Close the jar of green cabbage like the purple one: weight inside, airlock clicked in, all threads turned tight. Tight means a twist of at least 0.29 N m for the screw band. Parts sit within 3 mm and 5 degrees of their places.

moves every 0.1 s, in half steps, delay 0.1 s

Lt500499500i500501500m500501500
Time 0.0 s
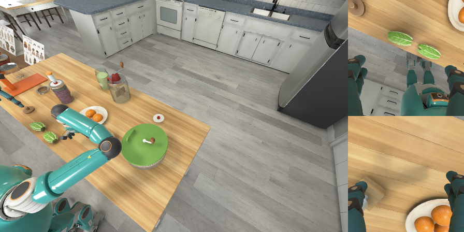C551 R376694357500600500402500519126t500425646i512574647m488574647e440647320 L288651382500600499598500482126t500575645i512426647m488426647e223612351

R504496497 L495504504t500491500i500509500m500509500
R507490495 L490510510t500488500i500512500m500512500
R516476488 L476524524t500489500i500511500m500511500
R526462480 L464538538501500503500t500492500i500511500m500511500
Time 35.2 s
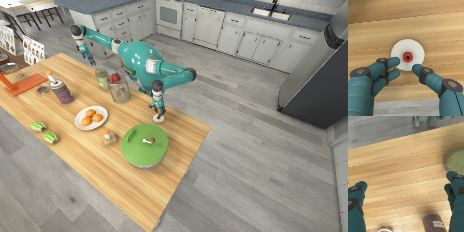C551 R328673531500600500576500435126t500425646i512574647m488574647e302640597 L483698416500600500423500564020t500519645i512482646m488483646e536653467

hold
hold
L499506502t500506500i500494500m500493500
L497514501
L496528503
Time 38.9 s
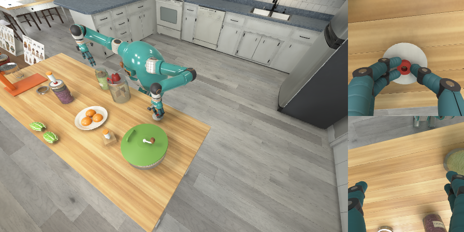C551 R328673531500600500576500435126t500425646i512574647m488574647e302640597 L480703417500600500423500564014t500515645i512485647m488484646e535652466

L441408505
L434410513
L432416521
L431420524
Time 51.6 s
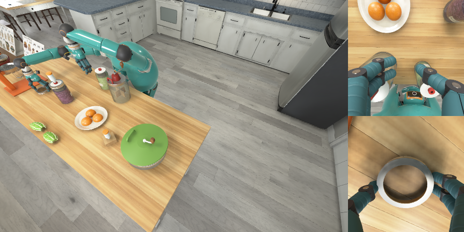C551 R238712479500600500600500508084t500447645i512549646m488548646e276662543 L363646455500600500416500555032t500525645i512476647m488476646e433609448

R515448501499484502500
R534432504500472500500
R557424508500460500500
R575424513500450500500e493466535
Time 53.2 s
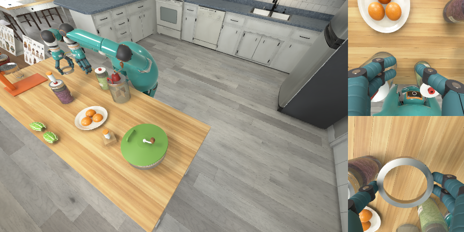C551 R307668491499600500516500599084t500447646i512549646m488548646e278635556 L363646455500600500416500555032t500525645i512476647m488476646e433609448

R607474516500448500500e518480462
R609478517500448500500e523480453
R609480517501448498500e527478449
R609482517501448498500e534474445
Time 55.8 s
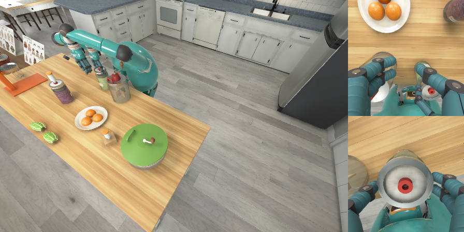C551 R361672500500600500432500573084t500447646i512548646m488548646e293629527 L363646455500600500416500555032t500525645i512476647m488476646e433609448

hold
R500500500500516500500
R500500500500534500500e501484512
R500500500500552500500
R500500500500570500500
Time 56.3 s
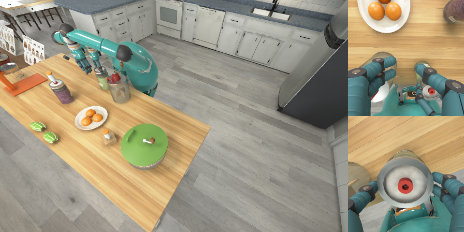C551 R361672500500600500445500584084t500447646i512548646m488548646e293628528 L363646455500600500416500555032t500525645i512476647m488476646e433609448

R502502501500588500500e505470521
R502502501500600500500
R502500501500604500500e508466523
R502500501498604499500
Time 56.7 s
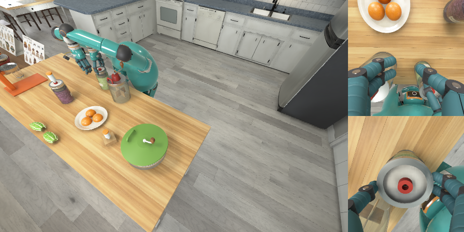C551 R362672501499600500509500600084t500447646i512548646m488548646e294622532 L363646455500600500416500555032t500525645i512476647m488476646e433609448

R503502499498604499500e510468524
R501502498500604500500
R501500498500604500500e514468521
R501500498498606499500
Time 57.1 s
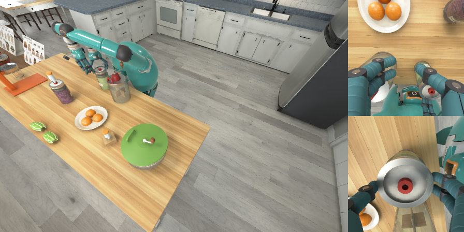C551 R362672500499600500576500565084t500447646i512548646m488548646e297615536 L363646455500600500416500555032t500525645i512476647m488476646e433609448

R501500498498604499500e506486510
R501502498498604499500
R501502498500604500500e502498501
R500500500500604500500e497504496
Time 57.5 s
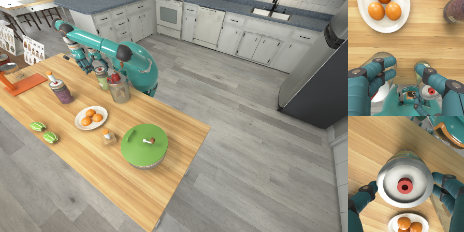C551 R362672500499600499600501493084t500447646i512548646m488548646e298611539 L363646455500600500416500555032t500525645i512476647m488476646e433609448

R500500500500606500500e498502499
R501500498498606499500e498502499
R500500500498604499500
R498500499498604499500e499500502
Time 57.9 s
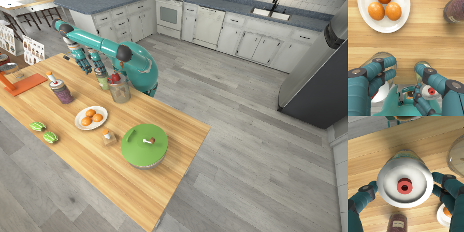C551 R362673500499600500566500425084t500447646i512548646m488548646e298611539 L363646455500600500416500555032t500525645i512476647m488476646e433609448

R500502500498606499500
R500502500498606499500e499498502
R500500500498606499500e498502499
R498500499500604500500
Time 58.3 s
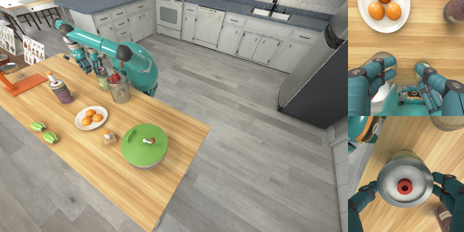C551 R362673500499600500494500400084t500447646i512548646m488548646e299611540 L363646455500600500416500555032t500525645i512476647m488476646e433609448

R500500500500604500500e500500500
R499500502498604499500e497504501
R499502502498604499500e496502503
R499500502498602499500e497502501
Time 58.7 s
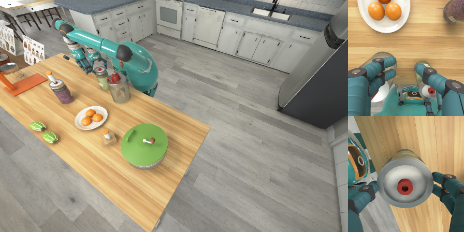C551 R361673500500600500426500432084t500447646i512548646m488548646e298611540 L363646455500600500416500555032t500525645i512476647m488476646e433609448

R500500500498588499500e498502499
R500502500500568500500
R500500500500538500500
R500500500500514500500
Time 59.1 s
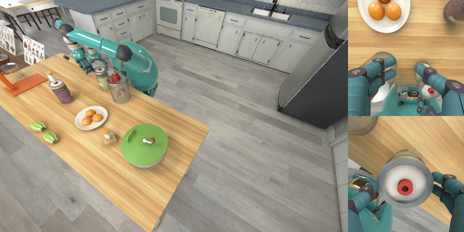C551 R361673500500600500401500484084t500447646i512548646m488548646e298611540 L363646455500600500416500555032t500525645i512476647m488476646e433609448

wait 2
R500498500t500502500i500498500m500498500
Rt500501500i500500501m500500501
Rt500498500i500502500m500502500
R500498500499498502500t500497500i500503500m500503500
R500498500499486502500t500496500i500504500m500504500
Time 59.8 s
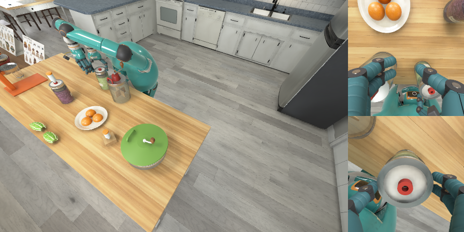C551 R361673500500600500401500486087t500446646i512550647m488550647e298610541 L363646455500600500416500555032t500525645i512476647m488476646e433609448

R500500500500470500500t500493500i500508500m500508500
R500500500500448500500t500496500
R501500498502430501500
R501500498502414501500
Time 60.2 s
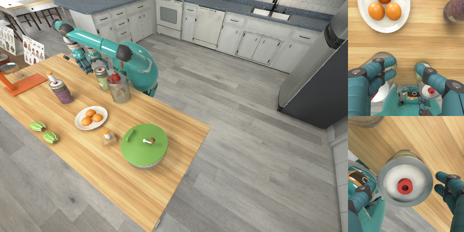C551 R361673500499600499409499458099t500440646i512557647m488557647e297612539 L363646455500600500416500555032t500525645i512476647m488476646e433609448

R501502498502404501500e490526481
R500502500500400500500
R500500500500398500500
R500500500502398501500
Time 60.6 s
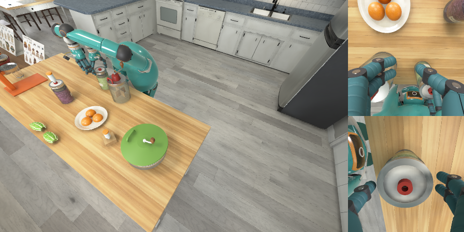C551 R361673500499600499458499409100t500440646i512558647m488558647e295618535 L363646455500600500416500555032t500525645i512476647m488476646e433609448

R501500498502400501500e493528478
R501500498502398501500
R502500501500398500500
R502502501500398500500
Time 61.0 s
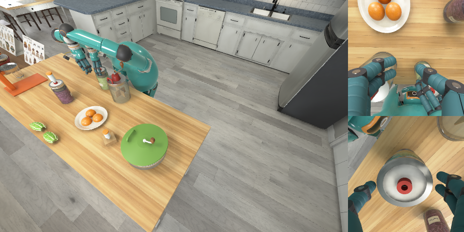C551 R362673500499600500532500405100t500440646i512558647m488558647e294624530 L363646455500600500416500555032t500525645i512476647m488476646e433609448

R500502500502398501500e498530478
R500500500502398501500
R502500501502398501500e501512489
R501500503500398500500e501508494
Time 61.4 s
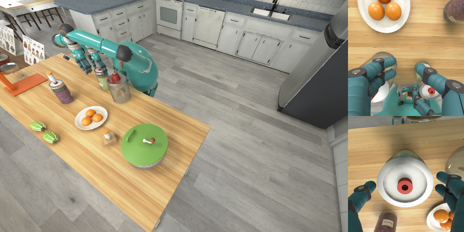C551 R362673500500600500589500454100t500440646i512558647m488558647e293632525 L363646455500600500416500555032t500525645i512476647m488476646e433609448

R501500503500398500500e500500500
R500502500500398500500e503500499
R500500500501398503500e500498500
R499500502501398503500e501494503
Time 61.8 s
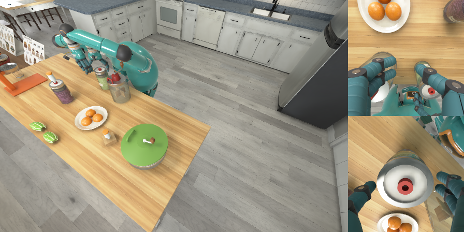C551 R362673500500600500596500527100t500440646i512558647m488558647e293632524 L363646455500600500416500555032t500525645i512476647m488476646e433609448

R499500502500398500500e499500502
R499500502500400500500e496502503
R498500499502402501500e500506496
R500500500502414501500e498502499
